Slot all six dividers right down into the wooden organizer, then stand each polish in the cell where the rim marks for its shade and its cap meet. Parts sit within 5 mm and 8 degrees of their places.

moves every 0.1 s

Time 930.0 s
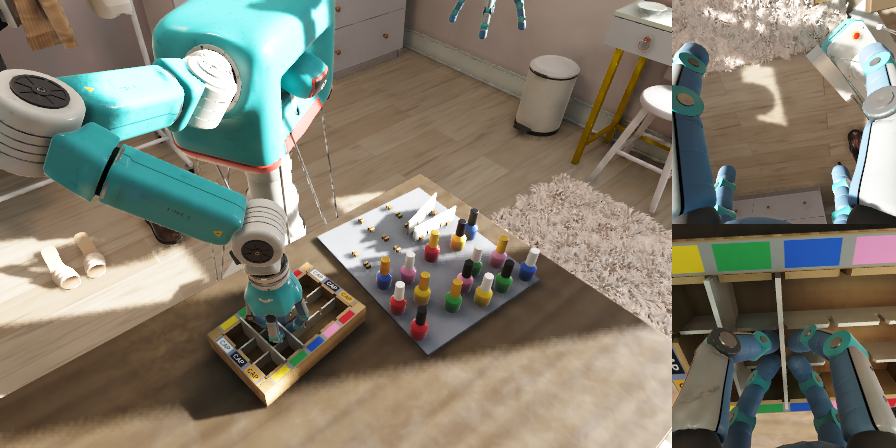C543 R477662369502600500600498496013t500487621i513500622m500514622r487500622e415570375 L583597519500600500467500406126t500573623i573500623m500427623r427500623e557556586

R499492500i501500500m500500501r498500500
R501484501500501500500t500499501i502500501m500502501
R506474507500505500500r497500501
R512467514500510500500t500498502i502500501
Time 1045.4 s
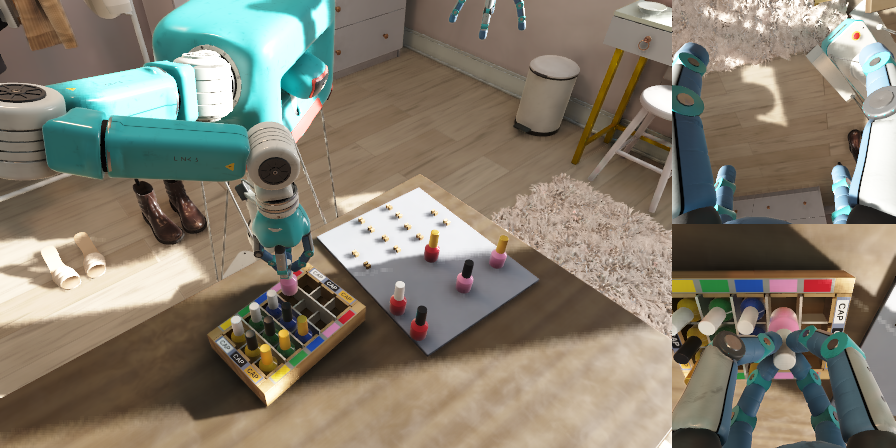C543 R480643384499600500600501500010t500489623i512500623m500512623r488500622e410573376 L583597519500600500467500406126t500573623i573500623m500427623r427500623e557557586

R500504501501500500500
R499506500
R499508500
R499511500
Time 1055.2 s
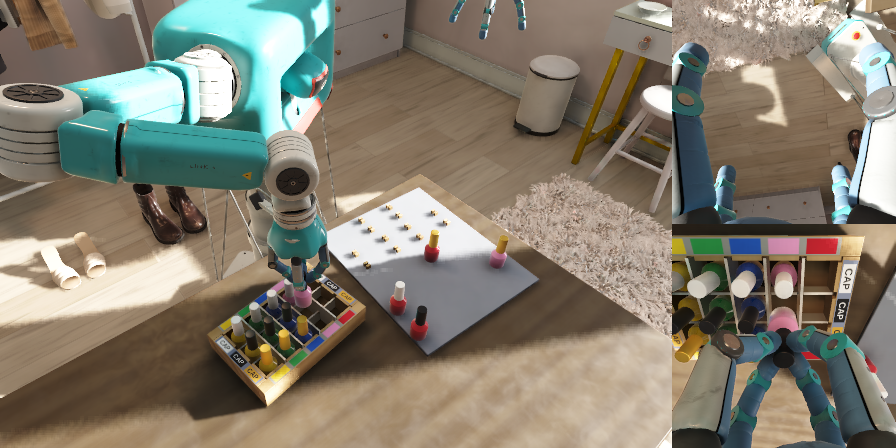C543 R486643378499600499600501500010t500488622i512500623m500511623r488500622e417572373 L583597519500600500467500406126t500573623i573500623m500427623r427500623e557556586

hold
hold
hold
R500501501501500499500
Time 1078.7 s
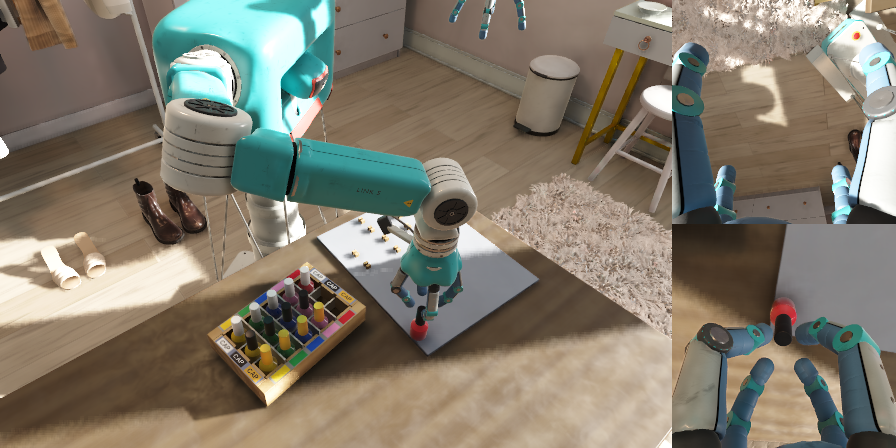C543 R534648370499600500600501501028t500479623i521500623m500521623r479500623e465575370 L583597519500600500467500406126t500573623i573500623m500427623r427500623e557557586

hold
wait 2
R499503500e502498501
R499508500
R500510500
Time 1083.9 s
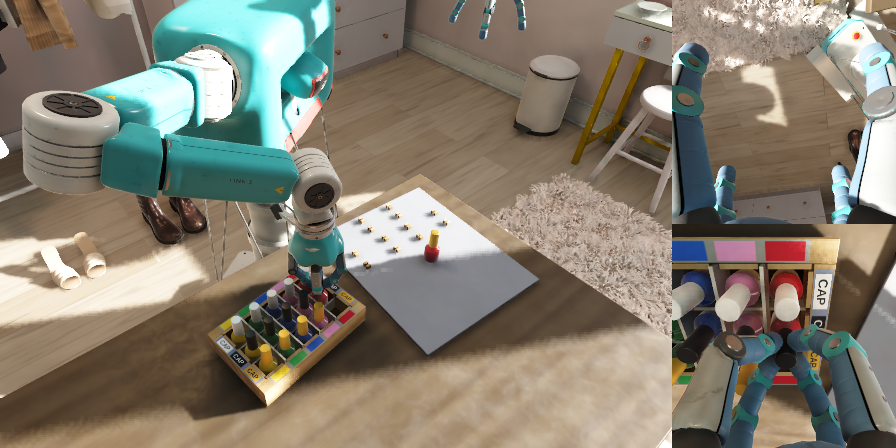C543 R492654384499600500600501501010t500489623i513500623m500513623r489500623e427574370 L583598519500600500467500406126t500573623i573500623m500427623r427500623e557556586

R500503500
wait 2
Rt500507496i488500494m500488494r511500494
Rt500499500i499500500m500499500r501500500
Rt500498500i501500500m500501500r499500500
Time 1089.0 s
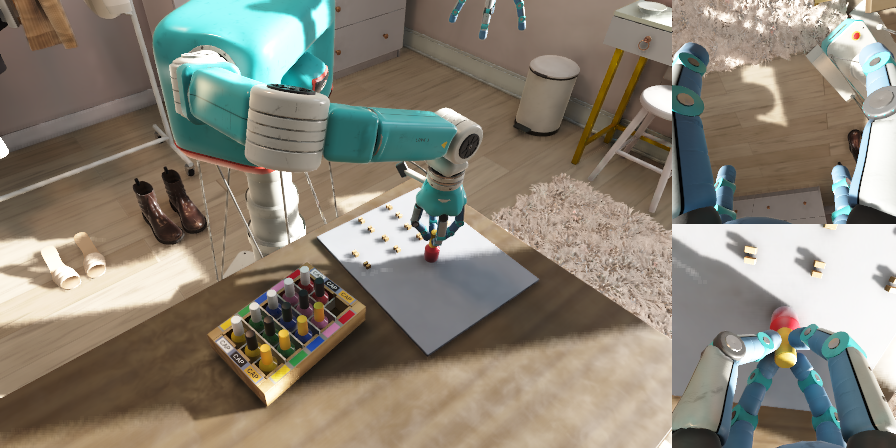C543 R545655413499600500600501501013t500488624i514500624m500514624r487500624e487576380 L583597519500600500467500406126t500573623i573500623m500427623r427500623e557557586

Rt500509495i485500492m500487492r515500491
Rt500514491i478500486m500479486r522500485
R500499501t500515491i477500486r522500486
R499496501i478500486
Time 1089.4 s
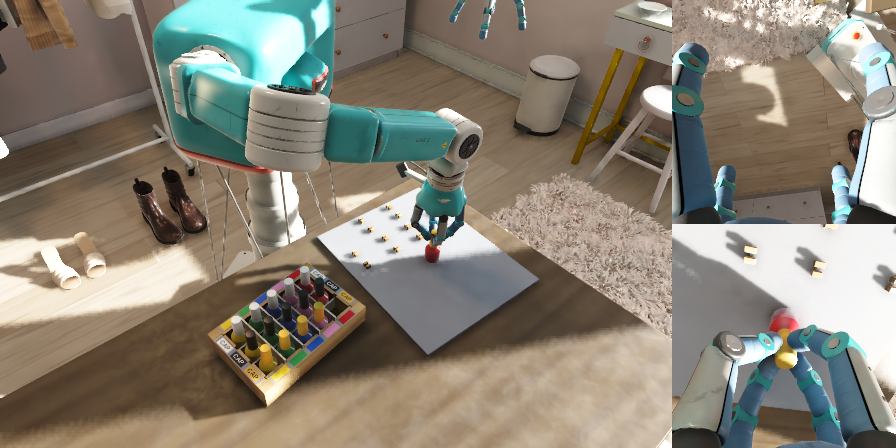C543 R545655413499600500600501501010t500489622i513500623m500513622r489500622e487576380 L583598519500600500467500406126t500573623i573500623m500427623r427500623e557557586

R499490500
R496480498m500479487
R491470494
R479467484
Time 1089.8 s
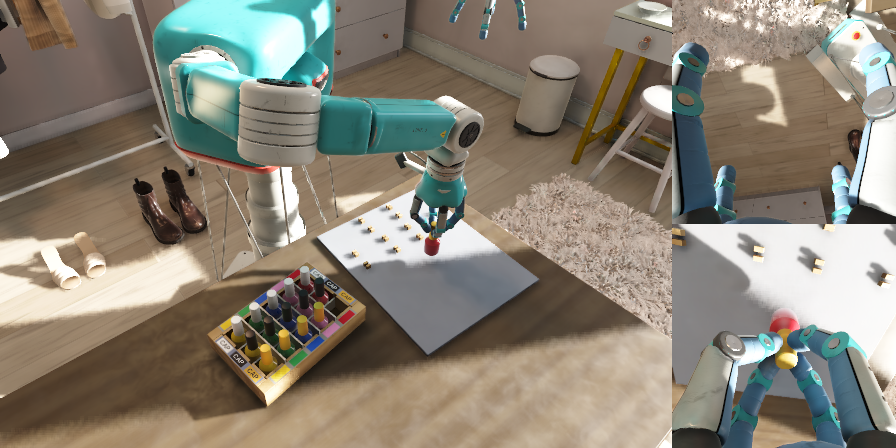C543 R544648411499600500600501501010t500489622i513500623m500513622r489500622e484573379 L583598519500600500467500406126t500573623i573500623m500427623r427500623e557557586

R464472473e457486482
R454482465e445490479
R450491461e441496481
R449497460
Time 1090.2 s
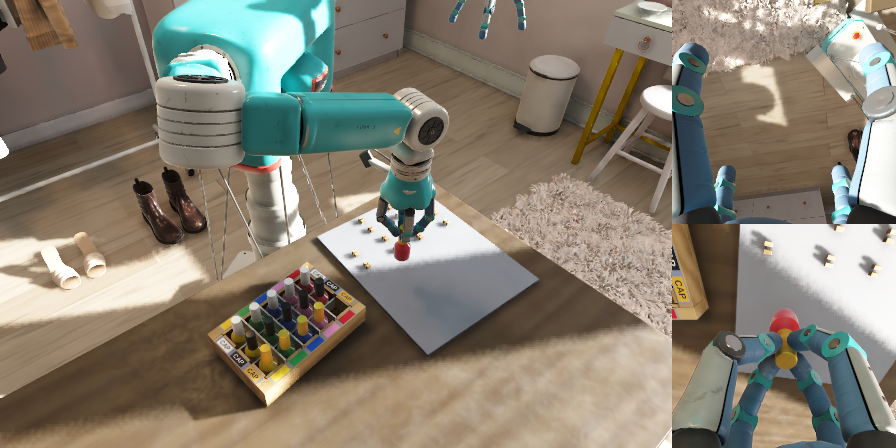C543 R525640398499600500600501501010t500489622i513500623m500513622r489500622e461568371 L583597519500600500467500406126t500573623i573500623m500427623r427500623e557557586

R449499461
R451500463
R456501466
R466504474
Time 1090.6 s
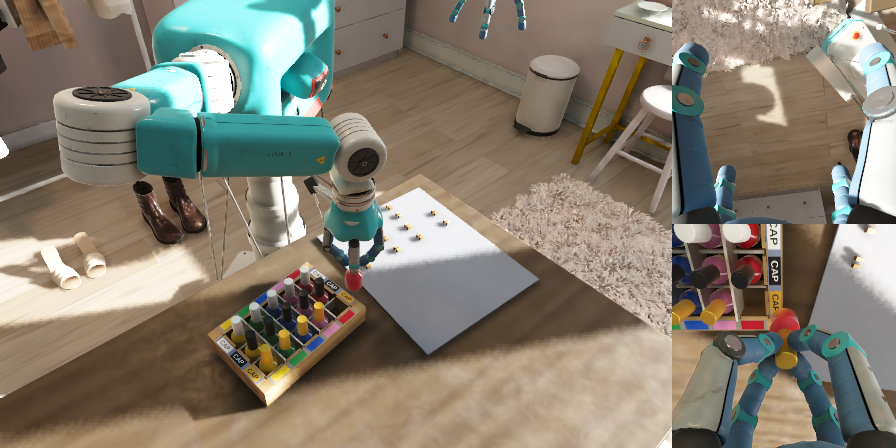C543 R504640382499600500600501501010t500489622i513500623m500513622r489500622e436571369 L583597519500600500467500406126t500573623i573500623m500427623r427500623e557557586

R480508485
R492507493
R497503498
hold
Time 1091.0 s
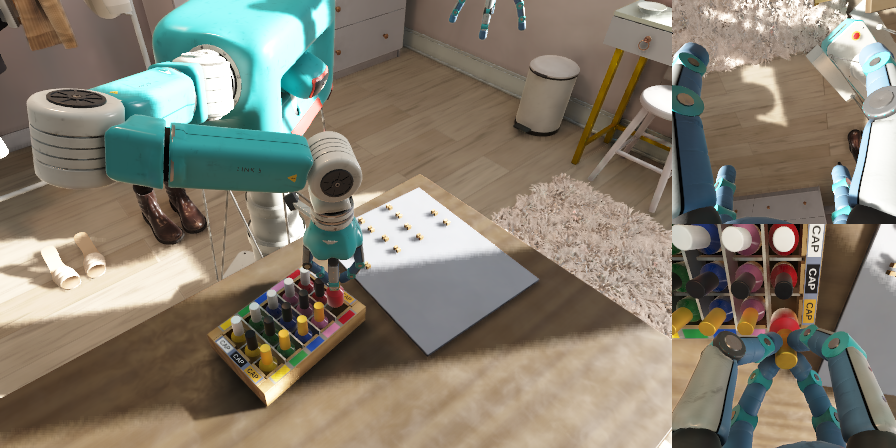C543 R499643378499600500600501501010t500489622i513500623m500513622r489500622e430572370 L583598519500600500467500406126t500573623i573500623m500427623r427500623e557556586

hold
hold
R500501500501500500500i477500485m501479487r520500488
R500503499503500500500
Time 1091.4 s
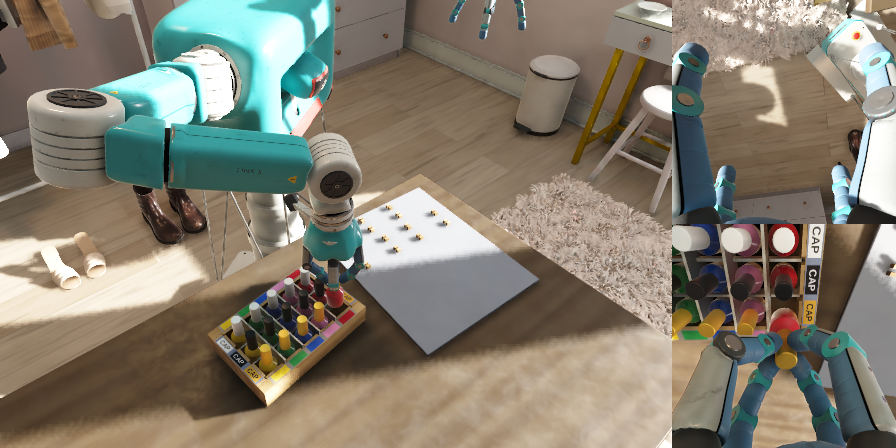C543 R499644378499600502600501501010t500489622i513500623m500513622r489500622e430572369 L583598519500600500467500406126t500573623i573500623m500427623r427500623e557556586

R499506499
R499508500
R499511501
R499513500
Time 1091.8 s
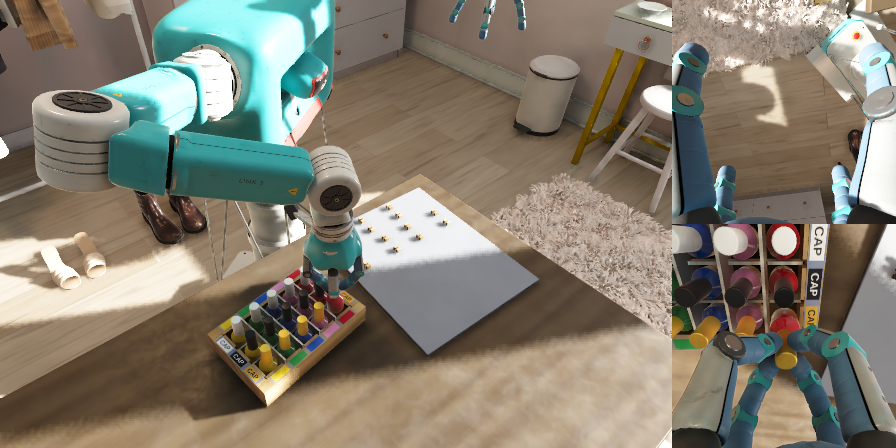C543 R499648378499600503600501501010t500489622i513500623m500513622r489500623e431573369 L583597519500600500467500406126t500573623i573500623m500427623r427500623e557556586

R499514500
R500514500
R500511500
R499507500
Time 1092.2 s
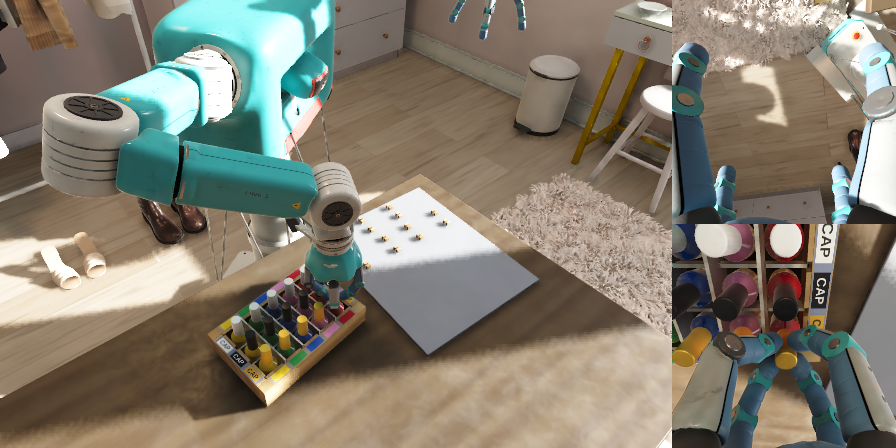C543 R499654378499600503600501501010t500489622i513500623m500513622r489500623e433574368 L583598519500600500467500406126t500573623i573500623m500427623r427500623e557556586

R499503500
R499500501
hold
hold
Rt500510494i482500490m501484491r515500492
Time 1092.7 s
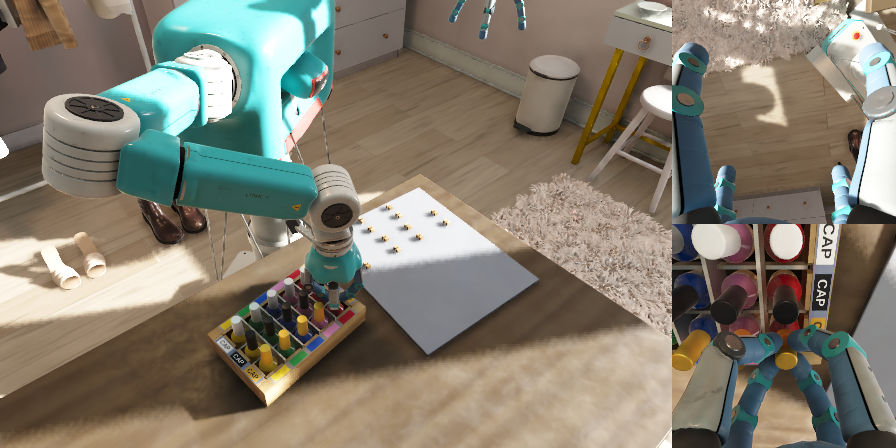C543 R499655378499600503600501501010t500489622i513500623m500513622r489500623e433574368 L583597519500600500467500406126t500573623i573500623m500427623r427500623e557556586

Rt500504498i494500497m500494497r505500497
Rt500499500i501500500m500501500r499500500
Rt500498500i502500500m500502500r498500500
Rt500497500i503500500m500503500r497500500
Rt500496500i504500500m500504500r496500500
Rt500492500i507500500m500508500r491500500
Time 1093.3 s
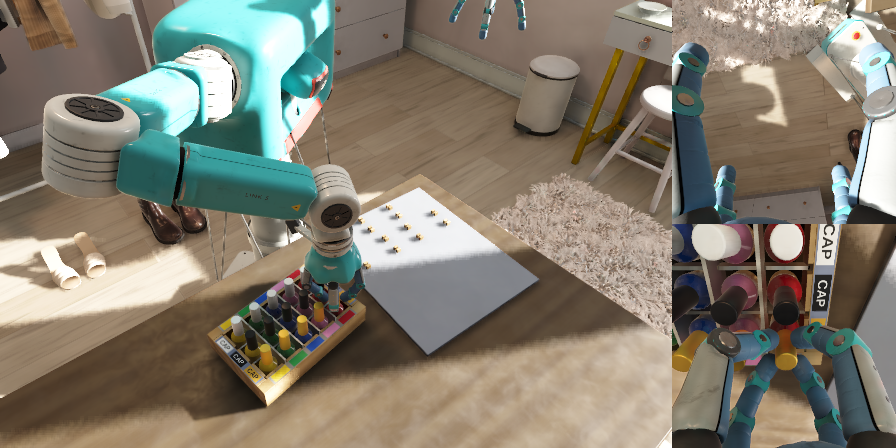C543 R499655378499600503600501501018t500485623i517500623m500517623r485500623e433574368 L583598519500600500467500406126t500573623i573500623m500427623r427500623e557556586

Rm500506500
Ri504500500r494500500
hold
R500498500
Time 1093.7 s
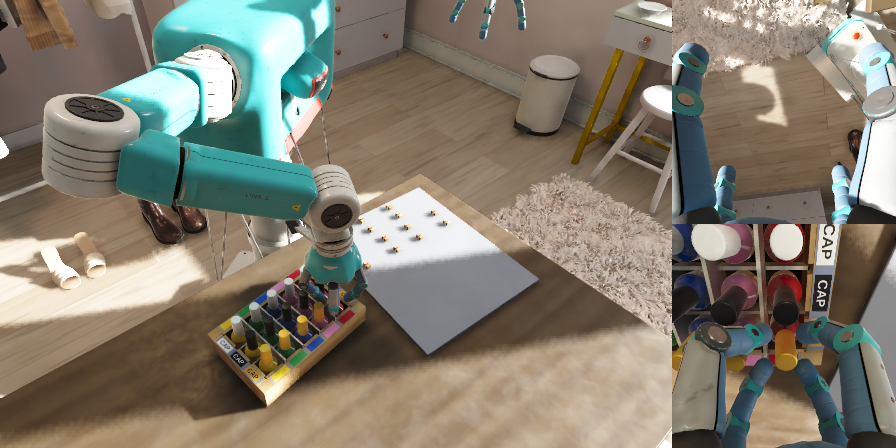C543 R499655378499600503600501501029t500479623i521500623m500522623r478500623e433574368 L583597519500600500467500406126t500573623i573500623m500427623r427500623e557556586

R500492500
R500484500
R499472501
R501462503
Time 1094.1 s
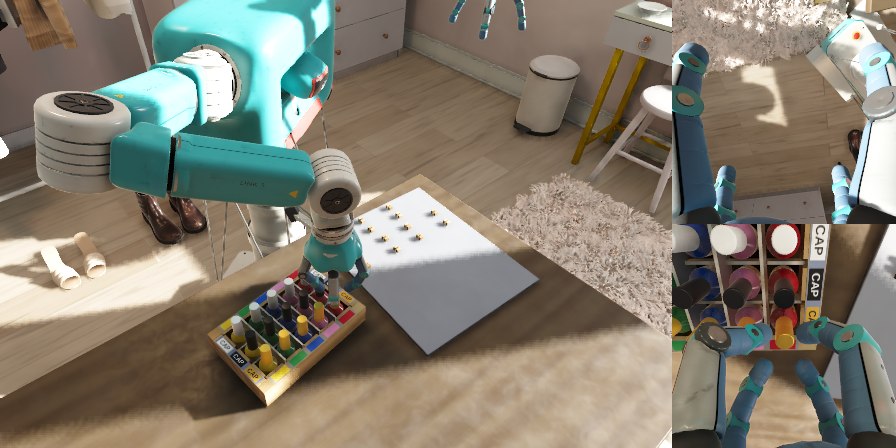C543 R499647378499600503600501501030t500479623i522500623m500522623r478500623e431573369 L583597519500600500467501406126t500573623i573500623m500427623r427500623e557556586

R508455514
R516453527
R524462540e529487501
R529472547e540485502
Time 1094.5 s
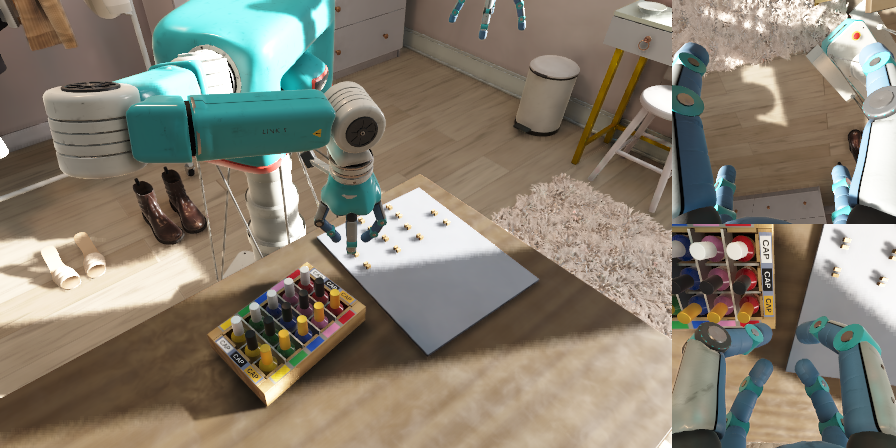C543 R507630391499600503600501501030t500479623i522500623m500522623r478500623e437569369 L583598519500600500467501406126t500573623i573500623m500427623r427500623e557557586

R528478547e543485505
R524482542
R517487529
R511491518
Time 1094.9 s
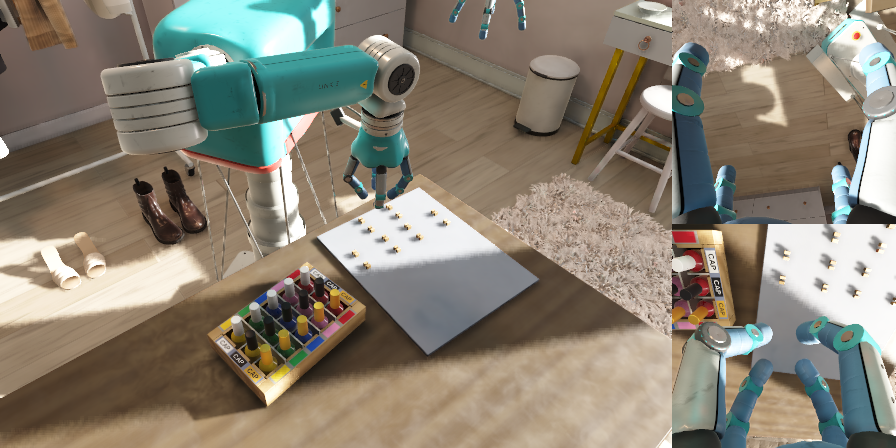C543 R517623406499600502600501501030t500479623i522500623m500522623r478500623e453564372 L583598519500600500467500406126t500573623i573500623m500427623r427500623e557557586

R504495508
hold
R499499500
hold
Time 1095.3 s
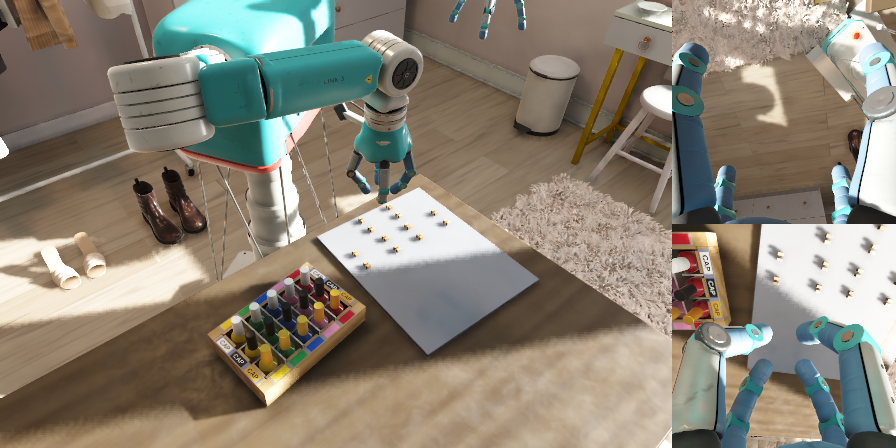C543 R518623407499600503600501501030t500479623i522500623m500522623r478500623e455563372 L583597519500600500467501406126t500573623i573500623m500427623r427500623e557557586

hold
hold
hold
hold
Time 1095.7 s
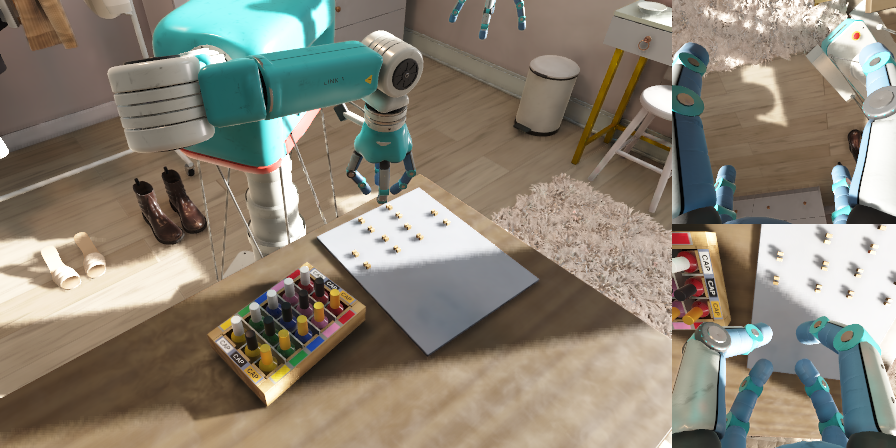C543 R518623407499600503600501501030t500479623i522500623m500522623r478500623e455563372 L583597519500600500467500406126t500573623i573500623m500427623r427500623e557557586

done
